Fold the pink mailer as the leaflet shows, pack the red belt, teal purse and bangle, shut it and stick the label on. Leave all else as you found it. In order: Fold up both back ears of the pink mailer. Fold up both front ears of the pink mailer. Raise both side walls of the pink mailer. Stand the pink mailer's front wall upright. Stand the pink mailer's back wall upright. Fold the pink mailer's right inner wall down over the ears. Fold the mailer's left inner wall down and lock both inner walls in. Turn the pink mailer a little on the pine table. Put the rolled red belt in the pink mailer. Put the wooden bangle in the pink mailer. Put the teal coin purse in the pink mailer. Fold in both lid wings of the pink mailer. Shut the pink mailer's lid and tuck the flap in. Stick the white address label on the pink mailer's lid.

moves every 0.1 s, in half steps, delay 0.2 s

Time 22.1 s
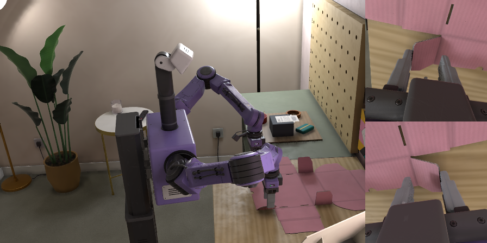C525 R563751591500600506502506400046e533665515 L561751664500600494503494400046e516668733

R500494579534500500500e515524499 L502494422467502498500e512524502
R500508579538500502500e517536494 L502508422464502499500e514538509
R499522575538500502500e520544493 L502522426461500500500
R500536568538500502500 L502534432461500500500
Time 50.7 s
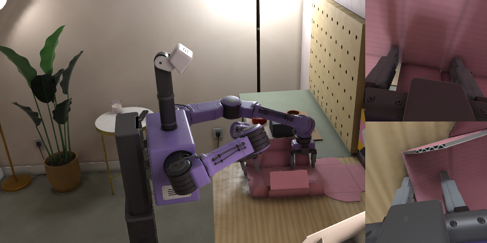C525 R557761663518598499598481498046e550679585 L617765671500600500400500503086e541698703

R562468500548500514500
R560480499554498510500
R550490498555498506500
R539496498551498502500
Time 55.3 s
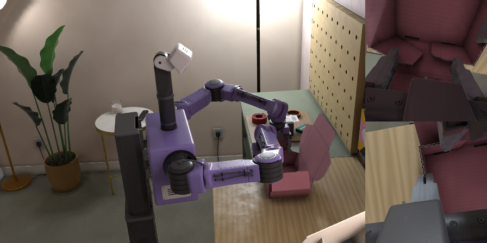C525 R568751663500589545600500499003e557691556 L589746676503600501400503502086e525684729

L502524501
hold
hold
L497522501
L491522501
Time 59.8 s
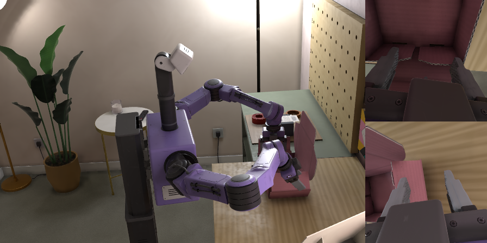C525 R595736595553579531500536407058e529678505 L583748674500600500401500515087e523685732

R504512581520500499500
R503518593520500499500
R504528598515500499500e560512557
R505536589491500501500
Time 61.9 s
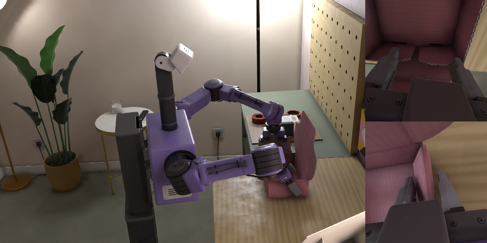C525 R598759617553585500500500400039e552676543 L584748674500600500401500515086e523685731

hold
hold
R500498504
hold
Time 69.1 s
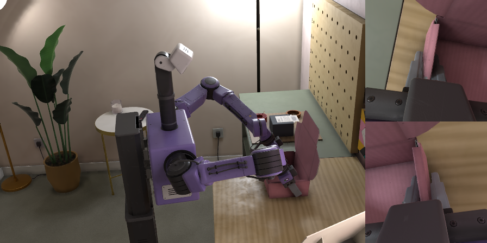C525 R598762616551586501501500400019e553677543 L597759676553585501500501400013e518683736

L501552496498500499508e510530497
L501558496
L501558496501500503508
hold
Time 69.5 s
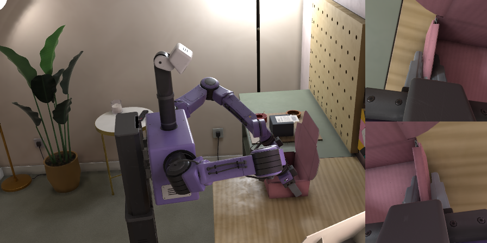C525 R598762616551586501501500400019e553678543 L597760676554584500500500400014e518685736

L503546497500500500508
L504540495499500497500
L506520496
L506502496
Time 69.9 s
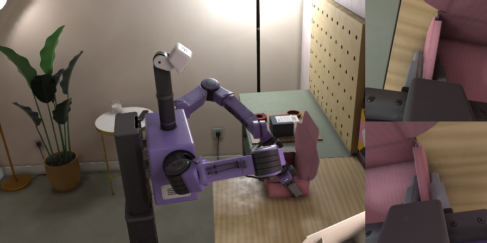C525 R598762616551586500501500400018e553678543 L597762676552585500500501400015e519685736

L505498498
hold
hold
hold
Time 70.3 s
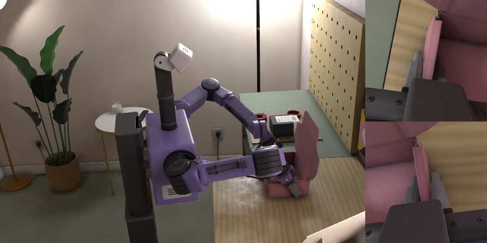C525 R598762616551586501501500400018e553677543 L597762676552586500500500400014e519685736

hold
R505510498498500495482 L503498497500500496490
R504504500
R504502500 L503498499
hold
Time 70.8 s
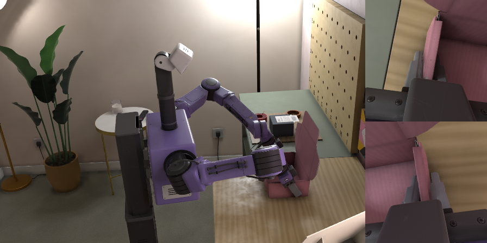C525 R598762616551586500500500400016e553677543 L597762676552586500500500400013e519685736

hold
hold
R501504503501500496500
hold
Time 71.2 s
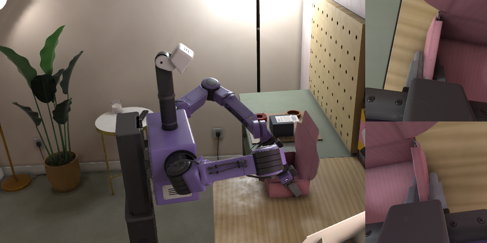C525 R598762616552586499500499400013e553677543 L597762676552585500501500400013e518685736

hold
hold
R501516503501500496508 L503512499501500498508
R501528503 L503524499
R501540503 L503536499
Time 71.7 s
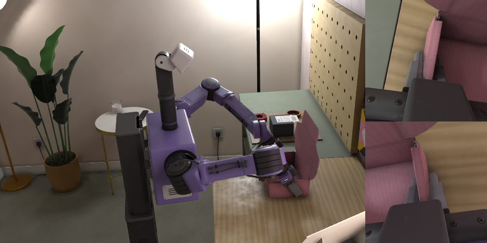C525 R598762616552586500500500400013e553677543 L597761676552585500500500400013e518685736

R501548503 L503542499
R501550503 L503544499
R501550503500498496508 L503546499
hold
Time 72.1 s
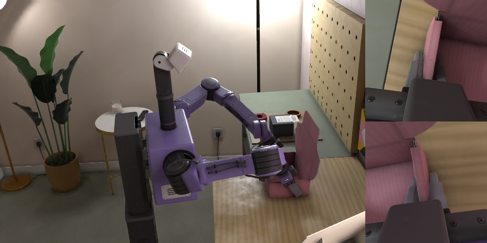C525 R598762616551586500499500400014e553677544 L597762676551586500500500400014e519685735

L501544498500500496508
hold
hold
R502546501
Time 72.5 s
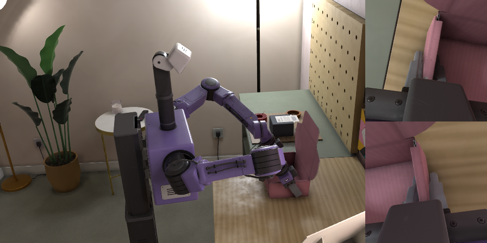C525 R598762616551586500499500400014e553677544 L597762676552586501500500400014e520685735

hold
hold
hold
R502546501
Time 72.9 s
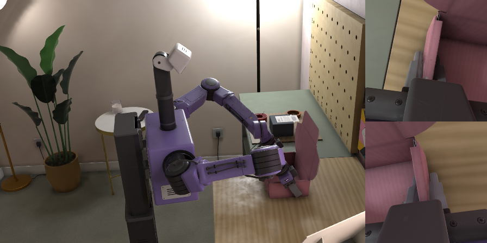C525 R598762616550586500499500400014e553677544 L597762676552586500500500400014e520685735

hold
hold
hold
hold
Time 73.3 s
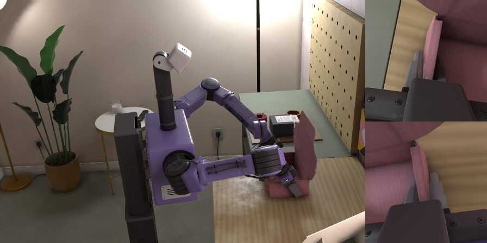C525 R598763616550587500499500400014e553677544 L597762676552586500500500400014e520685735

R501522503e503512503 L502520501
R499504502e499500497 L500502500
R499500504e499500497 L500498500500502496500
L502496501
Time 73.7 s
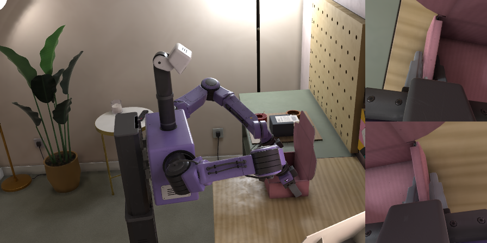C525 R598763616550587500500500400014e553677544 L597762676552586500500500400014e519685735

hold
hold
R501504503
L503502499500500500500
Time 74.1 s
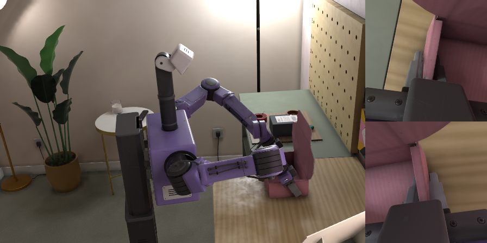C525 R598762616551586499499500400014e553677543 L597761676553585500500500400014e518685736

hold
L500502500
R501504503500498496490 L500502500500500500490
hold
hold
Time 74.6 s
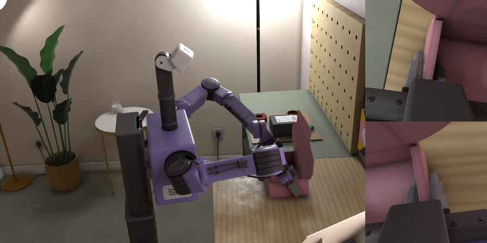C525 R598762616551586499499500400014e553677543 L597761676553585500500500400014e518685736

R501494503 L501492498
R493484506501502496500 L502482501500504500500
R469478518501516496500 L503476510500516500500
R439476532499530497500 L503476520499530502500
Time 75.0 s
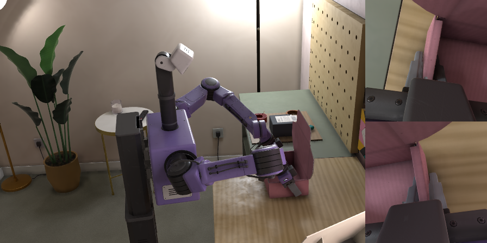C525 R598762616552585499499500400013e553677544 L597761676553585500500500400013e518685736

R416482547499542497500e501464588 L502482529499542502500e459512536
R406488556499546497500e498466606 L501490530499548502500
R402496561499548497500e493470619 L500498528499550502500
R401498563499548497500e486474627 L500498523499550502500
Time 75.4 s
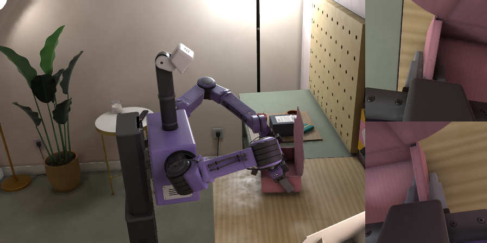C525 R589758620551585491483500401013e553672550 L598757680553584492484501401013e514684740

R402498566499548497500 L497498518499548502500
R403498570499548497500 L494498517499548502500
R404500573498548499500e449470639 L492500514499548504500
R411504571498544499500e420454647 L491504512499546504500
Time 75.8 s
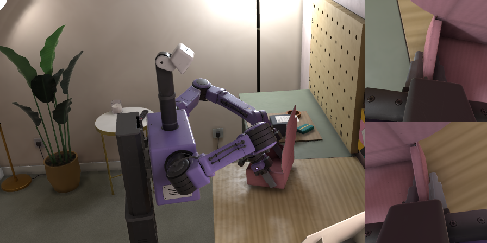C525 R576758628548585479460500408013e551668568 L598757684550584480460501408013e507687745

R432516555499534497500e422462627 L492518505499534502500
R459522536499520497500e441478589 L491532501499522502500
R480518518 L494530498
hold
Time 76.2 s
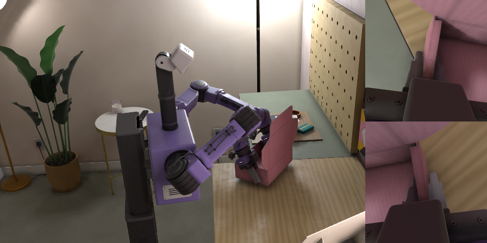C525 R561759639541585467438499422013e542662589 L597759687543584467438501422013e504690747

hold
hold
hold
hold
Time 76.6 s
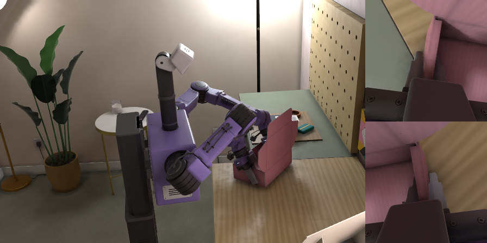C525 R559761640539585466436499424013e538661594 L597761687541584465435500424013e505691747

R501496503499498497515 L497504497501500503515
R501494503 L499502497
R499484502 L499490497
R499466502 L503470499
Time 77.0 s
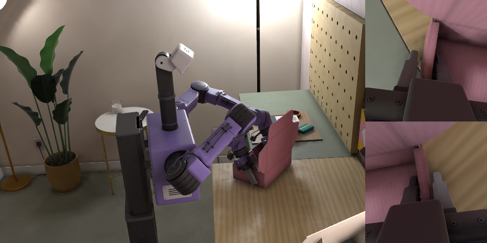C525 R559761641540585466436500423028e538661594 L597761687540585466435500424028e505691746

R499424502e486458475 L503426499
R496382500500498500500e480440458 L499382502
R485350501501490503500e473426443 L496348509503496503500
R471336502502480507500e453412437 L492336521504492506500
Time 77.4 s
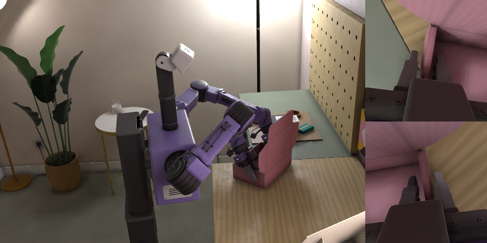C525 R559754641541585466436500423028e537658593 L597755687540585466435500424028e505690746

R459332506502470511500e439408434 L489330534507488511500
R450330509501462513500e432412431 L486330542508486514500
R445330503503458516500e444428421 L484328541509484516500
R450334490502454518500e461448406 L484330530512480519500
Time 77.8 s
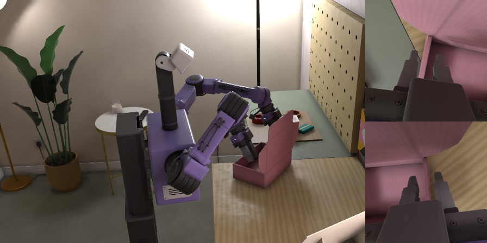C525 R555729642541587471445499417028e531646584 L596730690539587469439499421028e501682747

R472350455504454519500e487470377 L491336496514476525500
R502372417502454518500e505492352 L497346458515472527500
R533406380502458518500e518514334 L506368412516468530500
R557438357501464515500e521536326 L511390382518468531500
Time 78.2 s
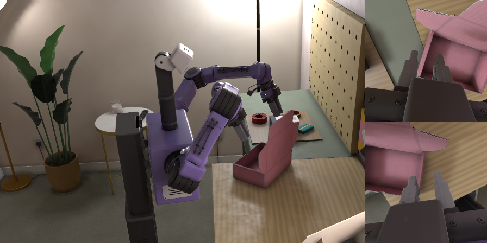C525 R548704640539591483467496406028e524636570 L594704694532592478448498415028e502672744

R568462344501468513500e519554327 L512416378518470526500
R573472342501472513500e509568335 L511436393514476520500
R575476342499472513500e499576345 L506460427510484512500
R575476342500474511500e489582361
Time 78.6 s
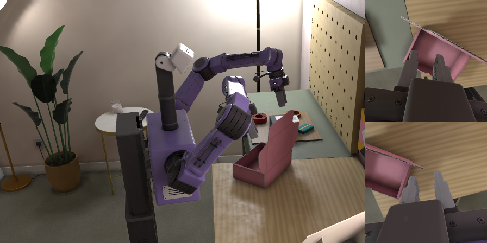C525 R555694621535593490484496401028e527639543 L595688680521597490461499408028e513655725

R575476342500472511500e481584375
R576476340500474511500e475582392
R576478340499472513500e473576408
R576478339499474513500e475570426
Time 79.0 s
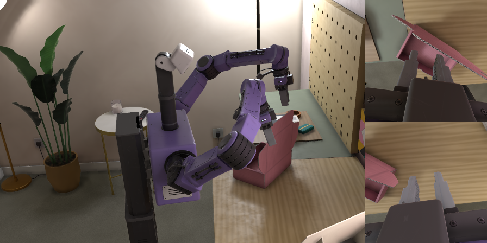C525 R568689594529596497502497400028e526652520 L596683671516599496468501405028e517650714

R576478339499472513500
R576476340500474511500
R569478351500474511500
R561482369501478509500
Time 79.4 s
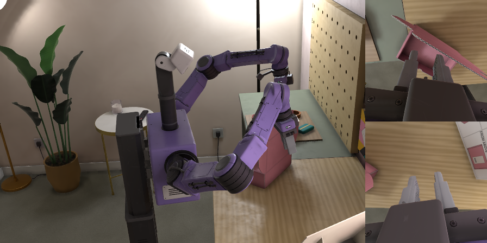C525 R580685570523597502517498401028e522663507 L596683670516599496468501405028e517650714

R542488407
R524496447499492504500
hold
hold
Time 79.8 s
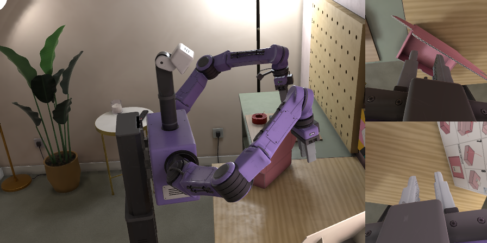C525 R589682551518598505528500404028e520667503 L596684670516599496468501405028e517650714

hold
hold
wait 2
R498498499
R496496499
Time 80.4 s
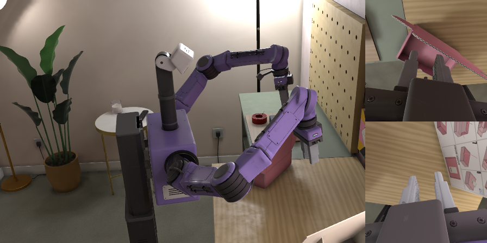C525 R590682549518598505529499404028e520667503 L596684671516599496468501405028e517650714

hold
hold
R498498499
hold
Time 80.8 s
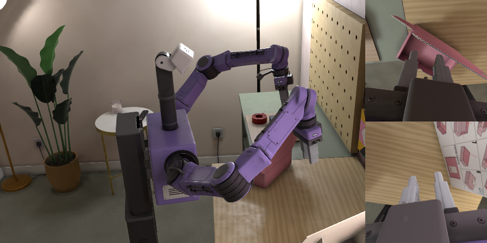C525 R589682549518598504529499404028e520667503 L596684671516599496468501405028e517650714

hold
B500500498
B499500494
B497500488
B495500482
B494500476
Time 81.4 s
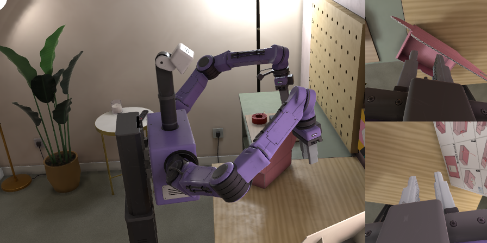C525 R588681548518598504528499404028e519667503 L596684669516599495467501406028e517650714

L499498497 B493500470
R499500497 B491500463
L501500498 B490500458
B488501452
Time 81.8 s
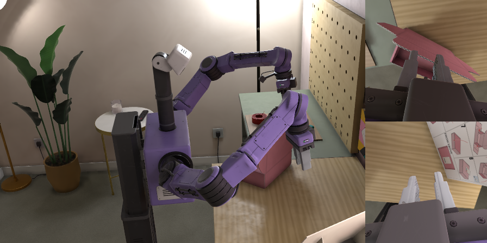C525 R581681540518598503522499402028e509667499 L597683661516599494461501408028e521650710

B487501447
B486501443
B485501439
L500500500 B484501434
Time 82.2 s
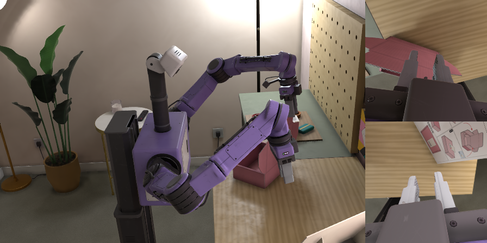C525 R561681521518598500506499400028e487667493 L596684638515599492447501415028e528650700

R498500499 L498500499 B483501430
B482501426
B481501423
R497498501 L498498499 B480502420
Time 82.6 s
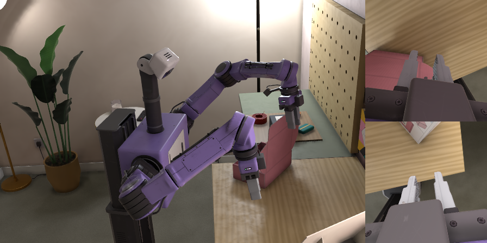C525 R534682503518598497486499401028e456667490 L591684611513599489432501427028e536650686

B480502417
R497498501 B479502416
B479502415
B479502414
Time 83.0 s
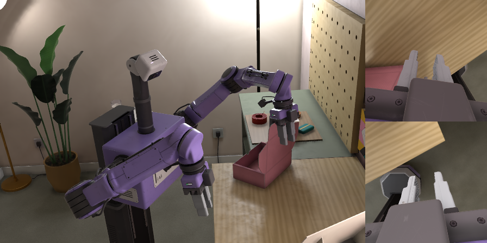C525 R495681489517598493463499407028e417667495 L576684580510599487416501446028e541650666

B479502412
B478502412
B478502412
B479502413
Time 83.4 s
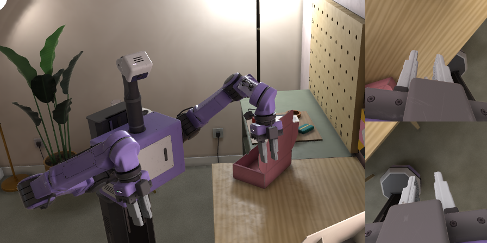C525 R457681484515598489443499418028e378667510 L557684555507599485406501466028e541650644

B479502414
B479502416
B480502417
B481502419
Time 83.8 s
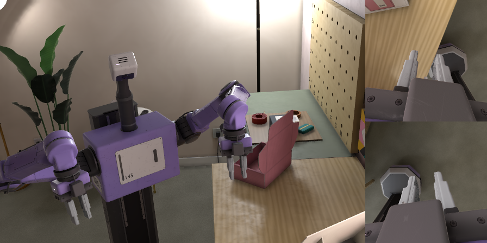C525 R409681491511598485422499437028e344667535 L524684531502599484400501494028e536650623

B481502422
R502500501 B481502426
B482502430
B484502433
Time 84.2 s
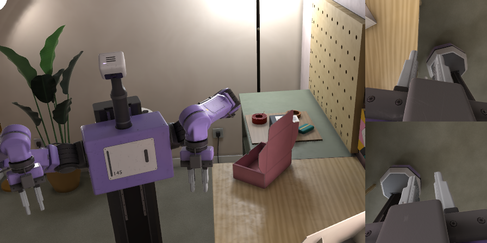C525 R372682507507598483410499457028e319668565 L493684518498599484402501518028e526650605

B485502438
B486502442
R503500499 B487501447
L502500501 B488501451
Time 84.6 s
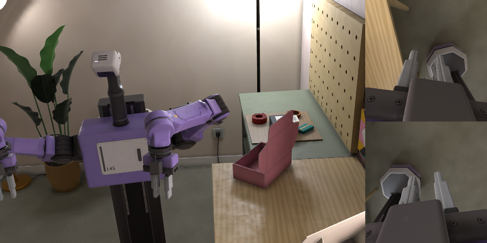C525 R348681524504598482404499474028e304668595 L469683514495599484406501534028e515650592

B490501456
B491501461
L503500499 B492501467
B494501473
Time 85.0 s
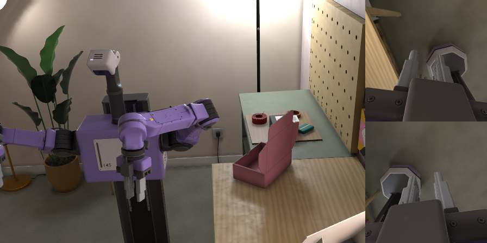C525 R330681542502598482401499488028e297667618 L449683514493599485412501548028e505650584

R503500499 L504500501 B496501480
B497501485
R504500495e500506494 L504502500502500501500 B498501491
L503500499 B498501497
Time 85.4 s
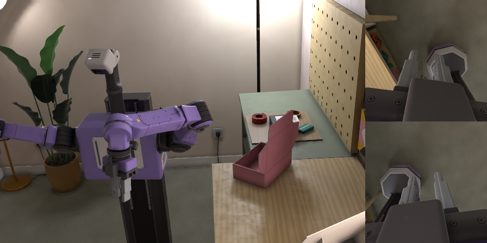C525 R321681553500598482400499496028e294667630 L437683515492599486416501555028e500650581

B494501500
B486501501
B477501504
B469501509
